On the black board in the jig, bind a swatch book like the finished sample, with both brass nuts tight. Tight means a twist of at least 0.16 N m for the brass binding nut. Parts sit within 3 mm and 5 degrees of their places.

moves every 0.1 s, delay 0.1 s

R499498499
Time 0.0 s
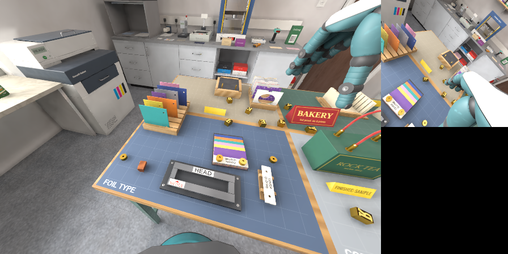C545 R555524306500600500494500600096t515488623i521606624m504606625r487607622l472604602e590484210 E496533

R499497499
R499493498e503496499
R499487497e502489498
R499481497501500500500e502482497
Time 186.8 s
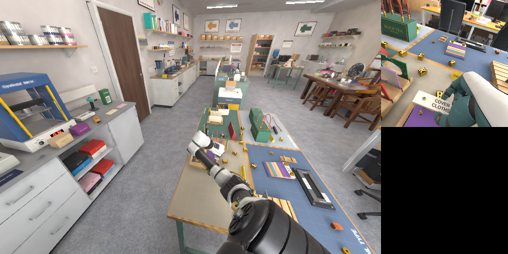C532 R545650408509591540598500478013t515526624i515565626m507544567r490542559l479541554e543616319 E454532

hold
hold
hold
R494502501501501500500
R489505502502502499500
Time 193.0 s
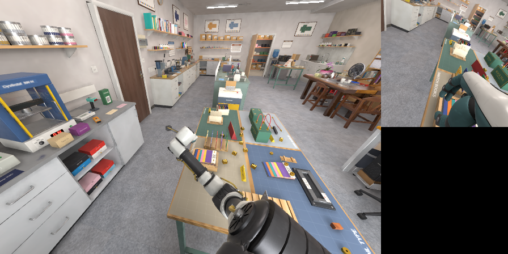C532 R491629405481596520534487593030t515525624i523570625m506571625r490540565l478539558e535622314 E454532

R480496474492468490500
R485493476493469489500
R489489478495470489500t500499500
R493488483497474490500
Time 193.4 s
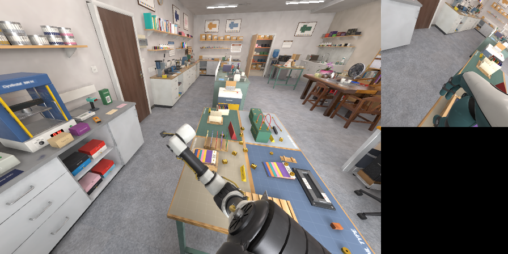C532 R483627393492600502484496599039t515520625i523574626m506574625r490540566l478539559e537620315 E454532

R496489487498479492500
R498493493499488495500
hold
hold
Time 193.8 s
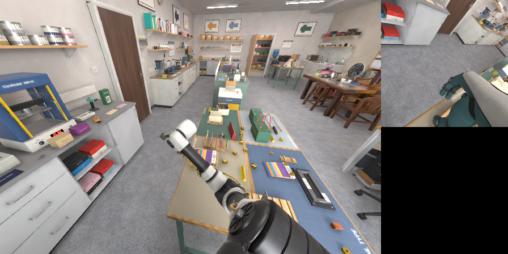C532 R483624390500600500465500594040t515520625i523574626m506574625r490540566l478539559e538619317 E454532

hold
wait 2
B500501495
B501502486
B502504476
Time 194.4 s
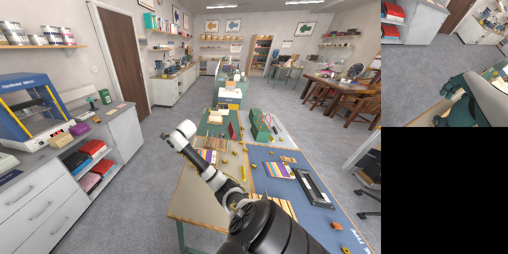C532 R483625390500600500465500594040t515520625i523574626m506574625r490540566l478539559e538619317 E454532

B503506468
B503508459
B504509450
B505510443
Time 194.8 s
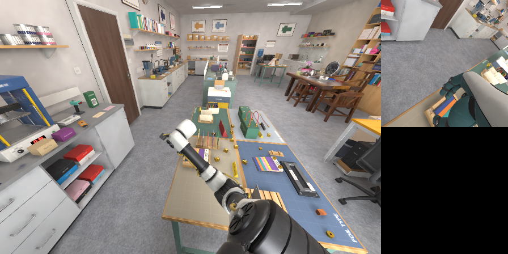C532 R482625390500600500465500594040t515520625i523574626m506574625r490540566l478539559e537619317 E454532

R500498499 B506511436
B506512431
B506513426
B506514423
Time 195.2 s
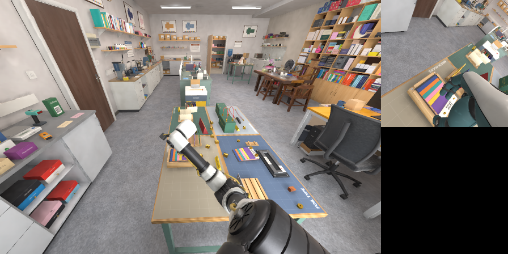C532 R483625390500600500465500594040t515520625i523574626m506574625r490540566l478539559e539618316 E454532

B507514420
B507514421
B507514421
B507514421
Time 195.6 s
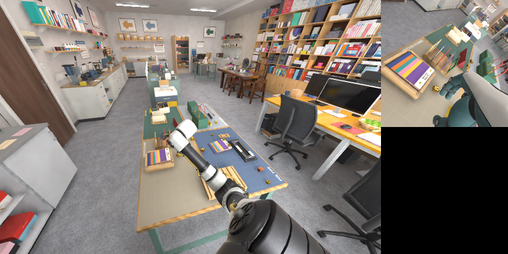C532 R482624390499600500465500594040t515520625i523574626m506574625r490540566l478539559e537619318 E454532

B507513424
B506513428
B506512433
B505511440
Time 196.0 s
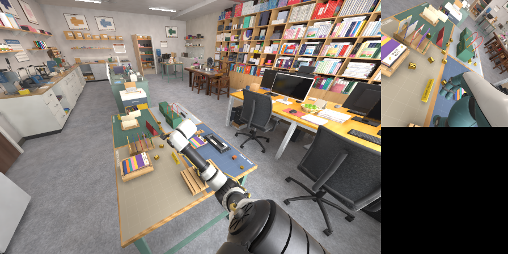C532 R483625390499600500465500594040t515520625i523574626m506574625r490540566l478539559e538618317 E454532

B505510446
B504508454
B503506461
B502505471
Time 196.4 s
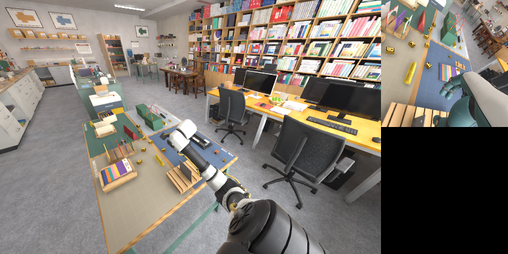C532 R483624391499600500465500594040t515520625i523574626m506574625r490540566l478539559e538618318 E454532

B501504481
B501502490
hold
hold
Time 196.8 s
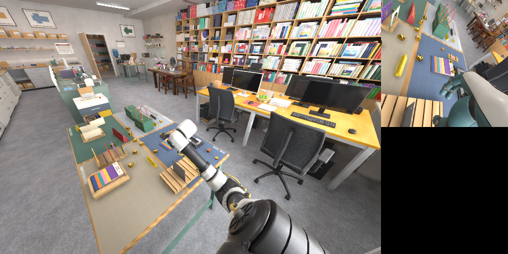C532 R483624391500600500465500594040t515520625i523574626m506574625r490540566l478539559e538618318 E454532

hold
hold
hold
R513499508501505499500
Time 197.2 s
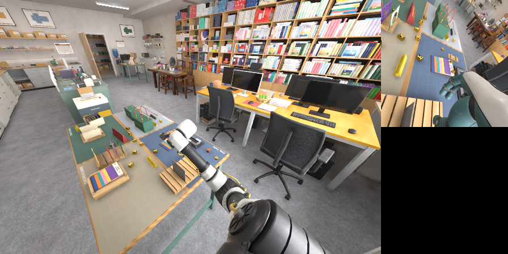C532 R483625390500600500465500594040t515520625i523574626m506574625r490540566l478539559e538619317 E454532

R527501518502511498500
R539502527502516497500
R542502530503517498500
R543503532504517499500
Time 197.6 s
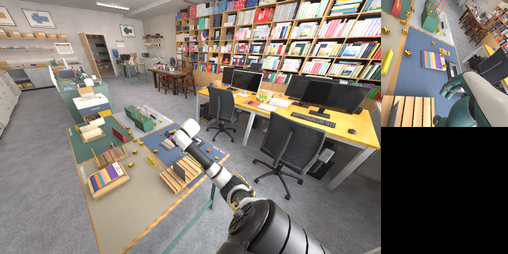C532 R494626399502600502481499598040t515520625i523574626m506574625r490540566l478539559e546614320 E454532

R542505533506517501500
R540510533506516503500
R537518531506513505500
R533528527504509507500
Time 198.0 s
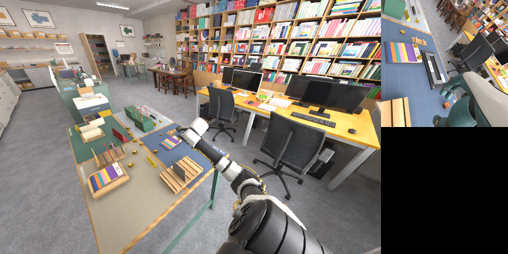C532 R509629411502600507501493600040t515520625i523574626m506574625r490540566l478539559e554609321 E454532

R532536521503506507500
R533539512500503506500
R536539505498501504500
R541531500496500501500
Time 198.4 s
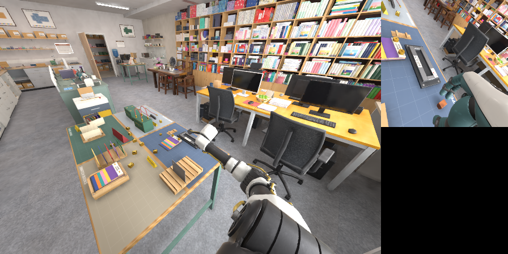C532 R522643420494599510511491599040t515520625i523574626m506574625r490540566l478539559e562606319 E454532

R546525496495500497500
R547516495495500494500
R542513495495500494500
R528516496496500495500
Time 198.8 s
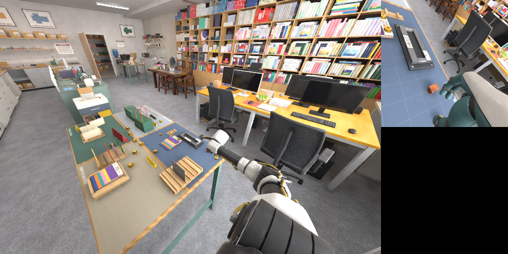C532 R540654420496600504511497599040t515520625i523574626m506574625r490540566l478539559e571600318 E454532

R513521497
R502516498
R499505499
hold
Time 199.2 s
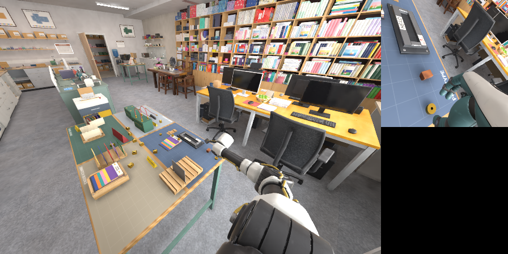C532 R548662419500600500511500599040t515520625i523574626m506574625r490540566l478539559e570602317 E454532

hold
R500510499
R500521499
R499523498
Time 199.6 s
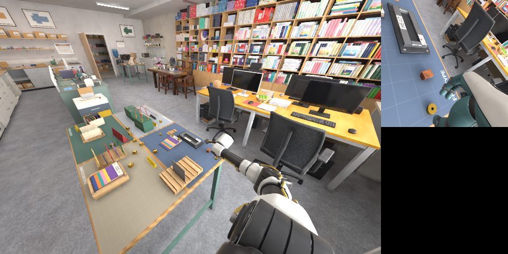C532 R548663419500600500511500599040t515520625i523574626m506574625r490540566l478539559e569603317 E454532

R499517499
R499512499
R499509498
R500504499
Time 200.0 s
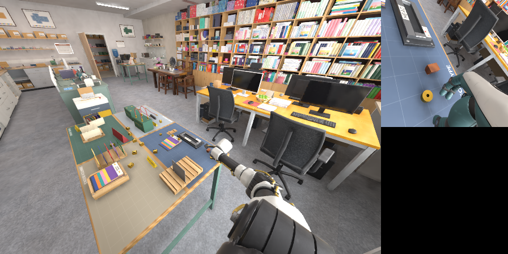C532 R548672419500600500511500599040t515520625i523574626m506574625r490540566l478539559e563609316 E454532

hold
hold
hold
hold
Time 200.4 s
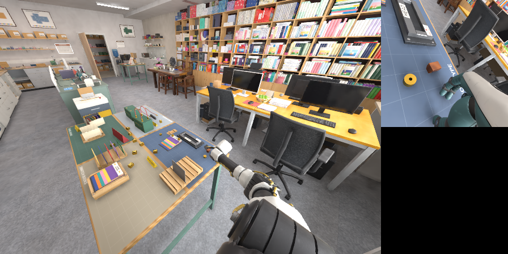C532 R548673419500600500511500599040t515519625i523574626m506574625r490540566l478539559e563609316 E454532

R500488499
R499477499
R493469500500498500500
R485469501500496500500
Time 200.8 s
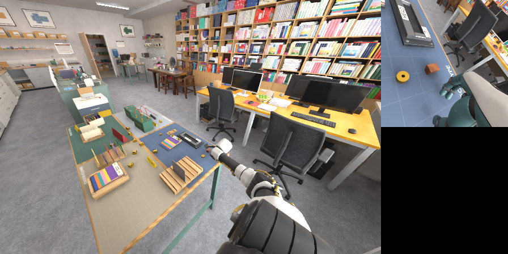C532 R548669419500600500511500599040t515519625i523574626m506574625r490540566l478539559e566607316 E454532

R473479504500492500500
R464491506500489500500
R460498507500488500500
R461499507500488500500
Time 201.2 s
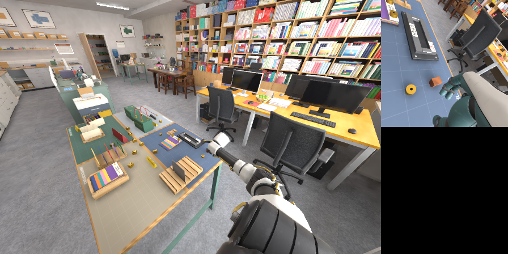C532 R539661421500600500501500600040t515519625i523574626m506574625r490540566l478539559e563606319 E454532

R466499506500490500500
R472499504500492500500
R484499502500495500500
hold
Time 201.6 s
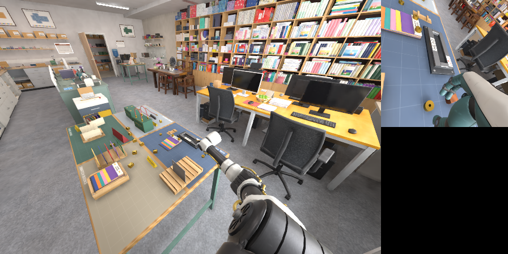C532 R524662424500600500486500599040t515519625i523574626m506574625r490540566l478539559e550610322 E454532

hold
R500498498
hold
R500504498
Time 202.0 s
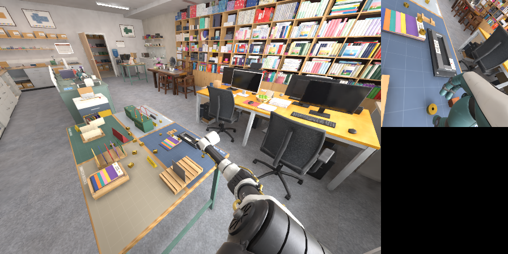C532 R524662424500600500485500599040t515519625i523574626m506574625r490540566l478539559e550610322 E454532

R500515498
R500521498
R500519499501500500500
R500514499
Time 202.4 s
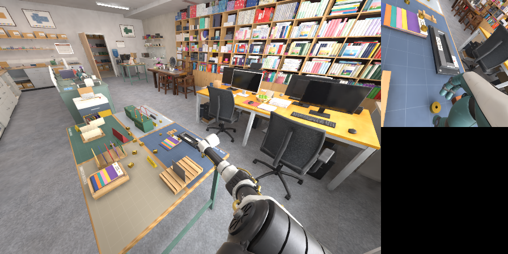C532 R524667424500600499485501599040t515519625i523574626m506574625r490540566l478539559e547612322 E454532

R500510498
R500506498
hold
R500499499
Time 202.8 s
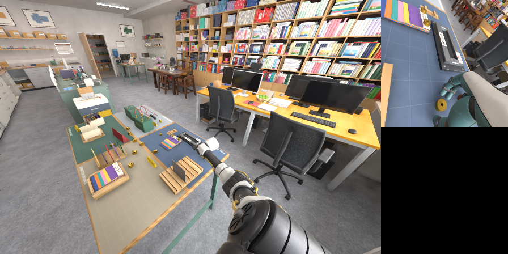C532 R524673424500600500485500599040t515519625i523574626m506574625r490540566l478539559e545613321 E454532

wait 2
Rt500506500i500494500m500495500
hold
Ri500494500m500495500
Rt500506500i500494500m500495500
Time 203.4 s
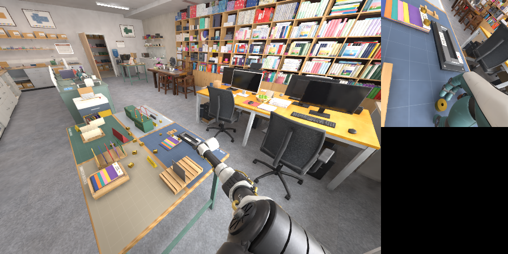C532 R524673424500600500485500599034t515522625i523570626m506571625r490540566l478539559e545613321 E454532

Ri500494500m500495500
Rt500506500i500494500m500495500
Rt500507500i500493500m500495500
Rt500507500i500493500m500495500
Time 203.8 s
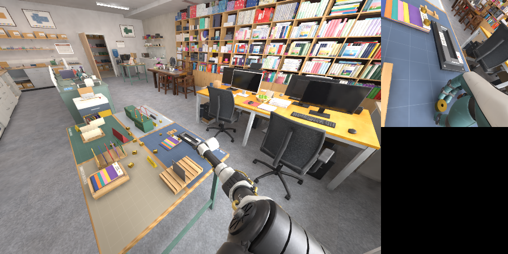C532 R524673424500600500485500599022t515526625i523562626m506564626r490540566l478539559e545613322 E454532

Rt500508499i500493499m500495500
Rt500503499i500499499m500497500
Rt500509498i499496499m500498499r500500499
Rt501514496i499494498m500497498r500500497l501500498
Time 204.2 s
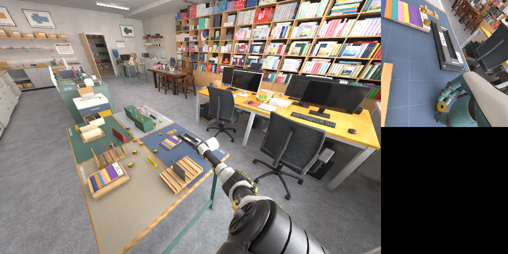C532 R524673424500600500485500599018t515527625i524559626m506560626r490540566l478539559e545613322 E454532

Rt501517495i499492497m500495497
Rr500500497l501501497
Rt501515496m500494497r500500497
Rr500500497l501500498
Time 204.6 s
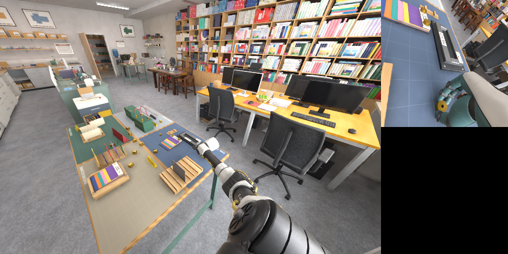C532 R524673424500600500485500599015t515529625i525558626m506561625r490540563l479540557e545613321 E454532

Rr500500497l500500498
hold
Rt502515496r500501497l500500498
hold
R500495499r500501498l500501498
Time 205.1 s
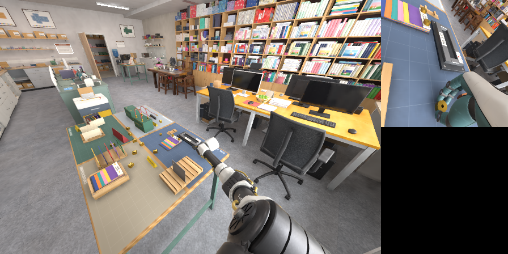C532 R524673424500600500485500599015t515529625i525558626m506561625r490540559l479540554e545613321 E454532

R500487499
R499476499
R499466498r499501499l500501499
R495458499501497500500
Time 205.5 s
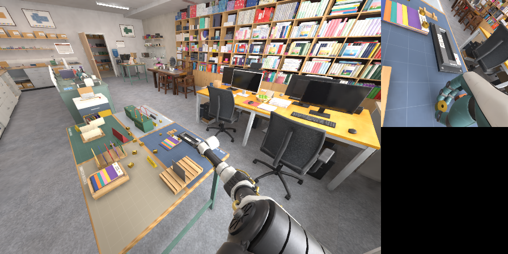C532 R524667424500600500485500599015t515529625i525558626m506561625r490541557l478541552e549611321 E454532

R486452502503491500500
R475449502505486501500t503515496r500501499l500500499
R468450501506482501500
R463454496507479501500
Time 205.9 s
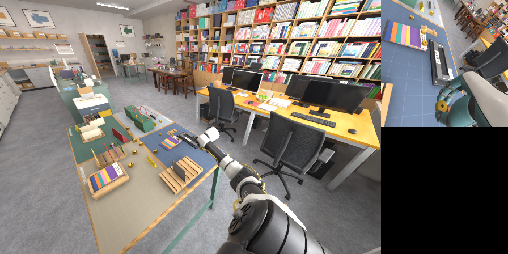C532 R519651425500600504475496597015t515529625i525558626m506561625r490542556l478542551e552608323 E454532

R461457491507478502500
R459461485506477502500
R458464480505476502500
R458470474504475502500
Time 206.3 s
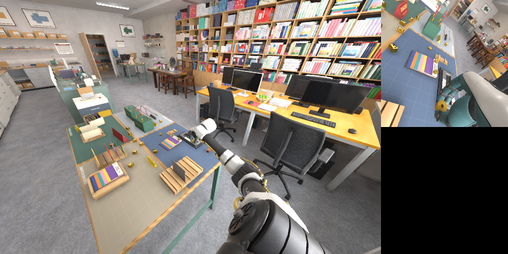C532 R501632422494599514444486581015t516529625i525558626m506561625r490543556l478542551e554604326 E454532

R458475468504474501500
R460482462503474501500
R462488456501473501500
R467495452500473500500
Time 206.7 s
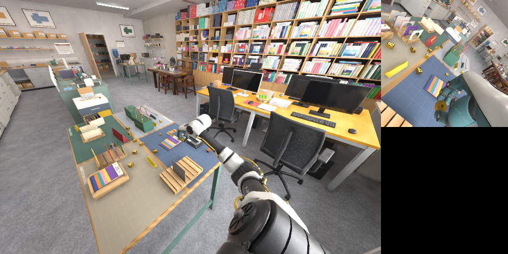C532 R484624409488598515419481555015t516529625i525558626m506561625r490543556l478542551e554604326 E454532

R473500449499472498500
R479506446499471497500
R486511445498470496500
R494516445498469495500
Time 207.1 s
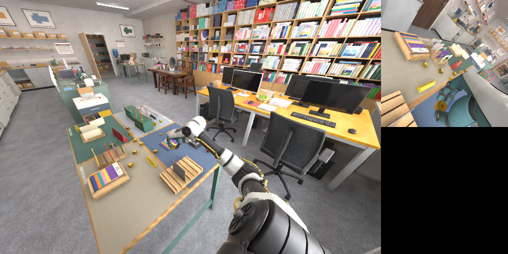C532 R474624391486598511404484525015t516529625i525558626m506561625r490543556l478542551e554605324 E454532

R502518446498469495500
R511521447499469494500
R518522450499468493500
R524522452499467493500
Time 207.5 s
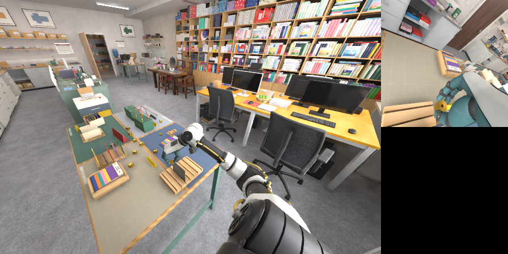C532 R474631369490599504402491482015t516529625i525558626m506561625r490543556l478542551e559606322 E454532

R529520456499467494500
R531518462499470495500
R529514470499475495500
R521509480499482496500
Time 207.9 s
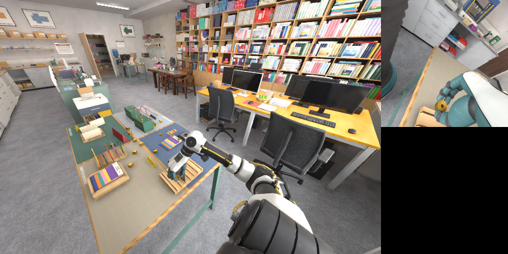C532 R485640352497600502419498441015t516529625i525558626m506561625r490543556l478542551e566603320 E454532

R511504490499491498500
Ri497491497
hold
hold
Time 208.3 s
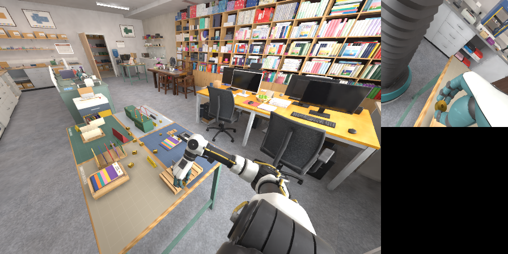C532 R491643347499600500430500429015t516529625i524558626m506561625r490543556l478542551e569601319 E454532

hold
hold
R499499500
hold
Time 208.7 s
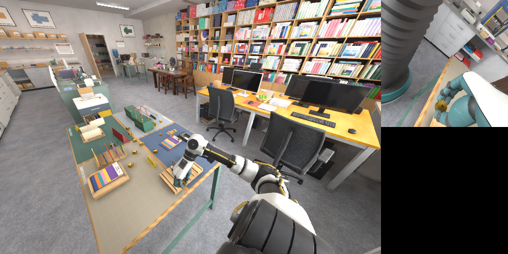C532 R491643347499600500430500429015t516529625i524558626m506561625r490543556l478542551e569601319 E454532

R499499500
hold
hold
B501502500
B504509499
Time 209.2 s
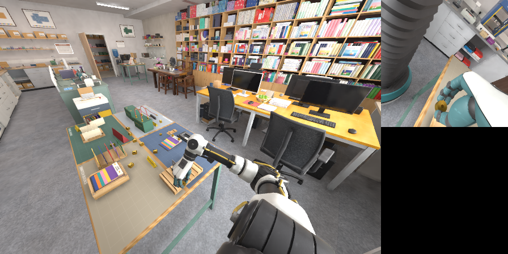C532 R491643347499600500430500429015t516529625i524558626m506561625r490543556l478542551e568601319 E454532

B508519499
B512529498
B516538498
B520545497
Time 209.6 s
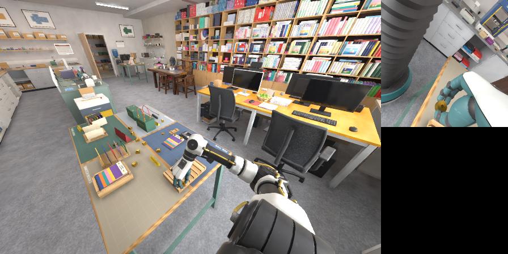C532 R490643346499600500430500429015t516529625i524558626m506561625r490543556l478542551e568602319 E454532

Rt501515496i499492497 B523552497
B524556497
B525559496
B526560496
